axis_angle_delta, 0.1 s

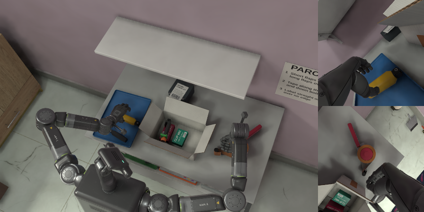R 495 -388 199, 4 74 -67, -3 -67 -74, 0, tips 15 41 124, 21 51 126, 4 50 125, -12 51 122, -28 53 110. L 525 203 74, 33 6 -94, -94 14 -32, 55, tips 15 -11 125, 21 -82 126, 4 -81 126, -12 -82 122, -28 -83 109. Base. Camera -232 -532 1856, 42 28 -86, 37 -92 -11

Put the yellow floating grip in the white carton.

right position: 0.0 0.0 0.0; thumb: 0.1 0.4 -0.1; index: 0.0 -0.3 -0.1; middle: 0.0 -0.1 0.0; little: 0.0 0.0 0.0
left position: 0.0 0.1 -3.1; rotation: -0.12 0.05 -0.99 0.7; gripper: 4.8; thumb: 0.0 -0.4 0.0; index: 0.0 0.4 0.0; middle: 0.0 0.6 0.0; ring: 0.0 0.5 0.0; little: 0.0 0.5 0.0
base: 0.0 0.0 0.0
